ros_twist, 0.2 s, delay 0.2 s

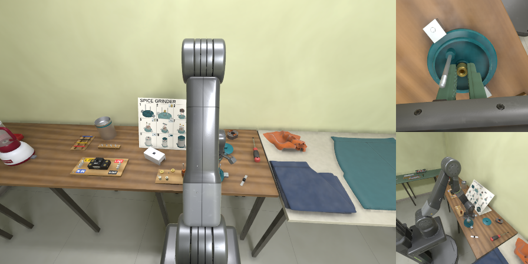R 439 -59 40, 0 -1 -100, -86 51 0, 14. Base. Camera -84 3 738, 76 3 -64, 4 -100 0

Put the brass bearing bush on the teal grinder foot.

twist: {linear: {x: 0.000, y: 0.000, z: 0.000}, angular: {x: 0.00, y: 0.00, z: 0.00}}
gripper: {position: 0.029}
cmd_vel: {linear: {x: 0.000, y: 0.000}, angular: {z: 0.00}}
